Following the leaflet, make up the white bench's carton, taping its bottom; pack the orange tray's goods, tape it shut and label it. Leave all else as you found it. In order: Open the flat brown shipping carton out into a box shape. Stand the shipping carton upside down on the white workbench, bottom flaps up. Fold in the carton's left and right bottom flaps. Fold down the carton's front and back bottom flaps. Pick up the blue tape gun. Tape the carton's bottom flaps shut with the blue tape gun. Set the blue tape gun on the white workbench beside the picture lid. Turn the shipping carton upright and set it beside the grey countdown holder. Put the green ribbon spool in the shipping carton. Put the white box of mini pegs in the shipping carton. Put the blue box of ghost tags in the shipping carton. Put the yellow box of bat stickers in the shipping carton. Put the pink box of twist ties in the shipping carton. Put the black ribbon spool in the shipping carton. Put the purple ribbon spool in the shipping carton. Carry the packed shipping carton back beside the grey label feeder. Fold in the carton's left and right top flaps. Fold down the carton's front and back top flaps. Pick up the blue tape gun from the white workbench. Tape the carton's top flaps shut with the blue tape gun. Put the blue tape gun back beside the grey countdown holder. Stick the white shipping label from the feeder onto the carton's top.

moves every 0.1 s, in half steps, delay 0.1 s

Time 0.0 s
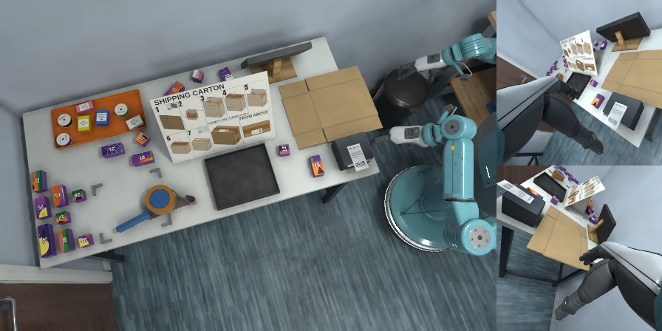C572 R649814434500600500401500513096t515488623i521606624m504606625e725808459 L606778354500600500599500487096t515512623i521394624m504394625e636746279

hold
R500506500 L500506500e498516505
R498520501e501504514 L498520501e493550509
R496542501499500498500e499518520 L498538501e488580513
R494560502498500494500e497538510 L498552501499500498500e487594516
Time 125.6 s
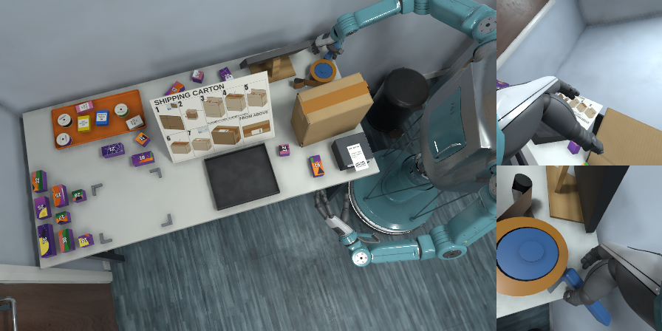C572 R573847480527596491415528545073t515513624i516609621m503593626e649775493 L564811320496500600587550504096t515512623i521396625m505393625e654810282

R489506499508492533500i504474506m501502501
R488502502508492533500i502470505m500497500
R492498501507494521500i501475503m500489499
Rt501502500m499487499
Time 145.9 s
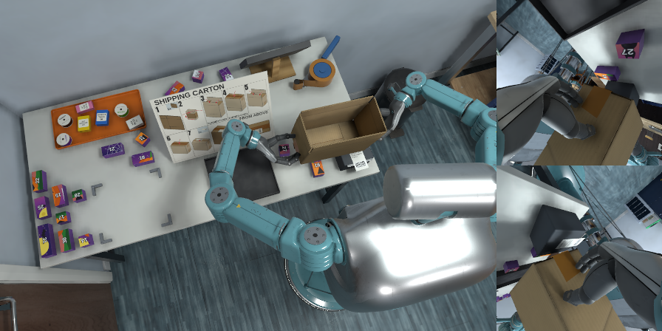C572 R598810383404500471525550417052t515513625i521580625m505580625e681771366 L531810363596501529475450583051t515486625i521420625m505420626e474770303

Rm499501500 Lt499503499 B500504500
hold
Ri500499499 B500501500
Lm499496501 B500501500
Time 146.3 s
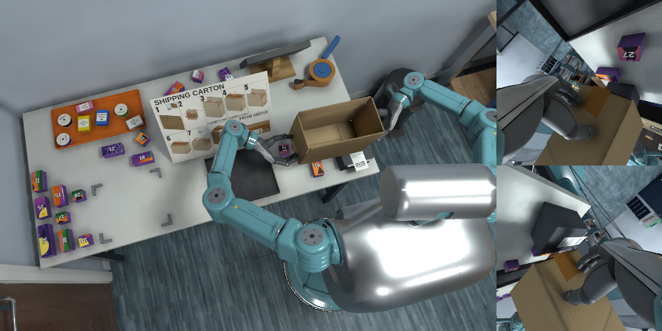C572 R596810382404501471525550417052t515513625i521580625m504580625e679771366 L530810363596500529475450583052t515487624i521420625m505419625e473770303

Ri501499500 B499502500
B499504499
Rt501502499m500501501 B500506499
Lt500503501 B500507500
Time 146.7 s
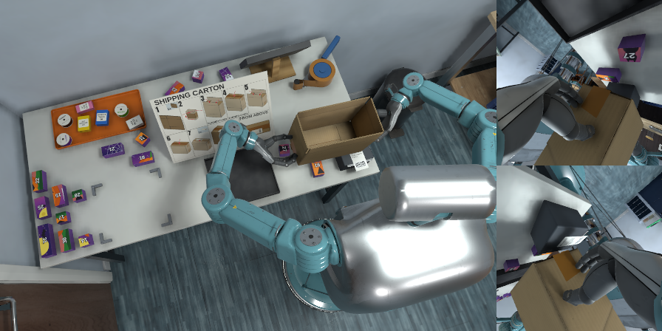C572 R595810382404500472525550417052t515513625i521579625m504580625e679771365 L529810362596501528476450583052t514487624i521420625m504419625e472770303

Rm500501501 Lm500496501 B500508500
Li501500500 B499509499
Ri500499500 B499509499
B499510500
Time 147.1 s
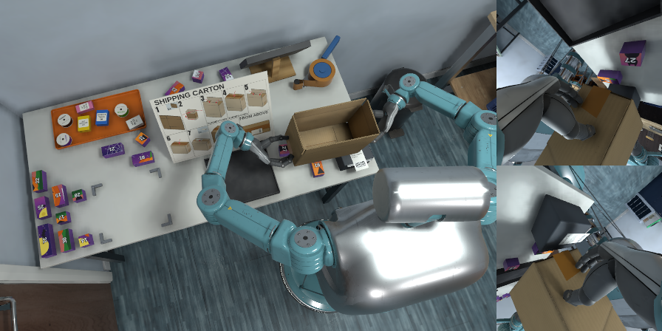C572 R592810380404501471525550417052t516514624i521580625m504581625e675771364 L526810361596501528476450583052t515487625i521420625m504420625e469770302

Lt500503500 B500510500
Rt500501501i500500501m500500501 B500510499
Rt500500501 Lt501502500i500499500 B499509499
B499509500
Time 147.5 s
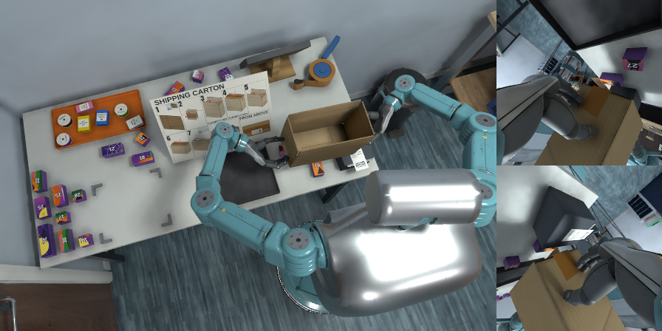C572 R588810379404501472525550417052t516514624i521580626m504581625e671771362 L521810360596501528476450583052t515487625i521420625m504420625e464770301

Rm500499501 B500508500
B500506499
Rt499499500i499500499 B499505499
Rm500499500 B499504500
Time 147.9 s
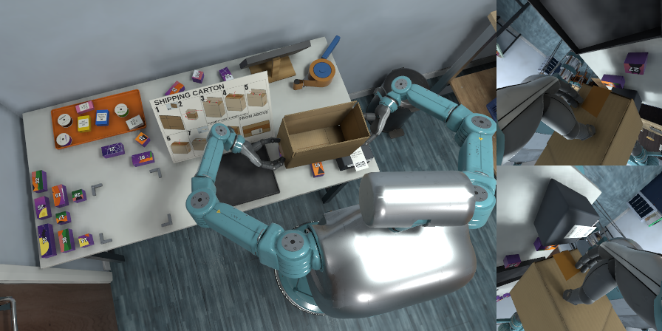C572 R585810378404501472525550417051t516514625i521580626m504581626e668771361 L518810359596501528476450583052t515487624i521420625m504420625e461770300

Rt499499500 Li499500500m500496502
B500501500
B500501500
Rt499500500 B500503500
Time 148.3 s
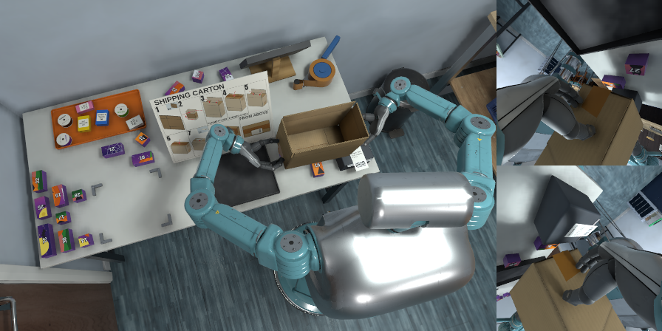C572 R584810378404500472525550417052t516513625i521580625m504580625e667771360 L518810359596501528476450583052t515487624i521420625m504420625e460770299

Ri501501501 Li501500500 B500504500
Rt498500500 B500506500
B500507499
B500508499
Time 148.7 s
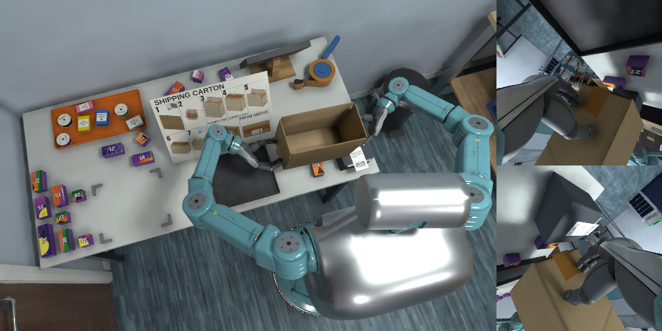C572 R582810377404501472525550417052t516513625i521580626m504580625e666771360 L516810358596501528476450583052t515487624i521420625m504420626e458770299

Lm500496501 B499509500
Ri501501500 B499509500
Rm499500501 B499510499
Rm499500501 B500510499
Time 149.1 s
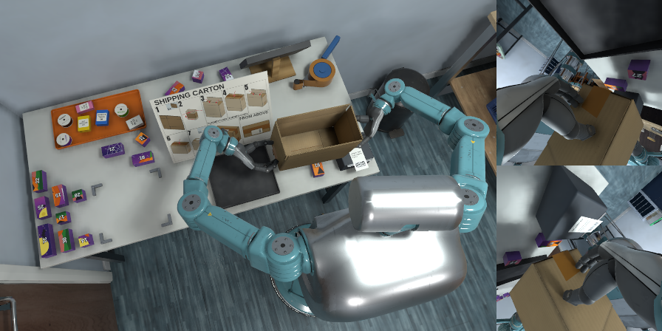C572 R578810376404501472525550417052t515513625i521580626m504580625e662771359 L512810357596501528476450583052t515487624i522420625m505420625e455770298

Rm499500500 Lm499496501 B500510499
B499509500
B499508500
B499508500
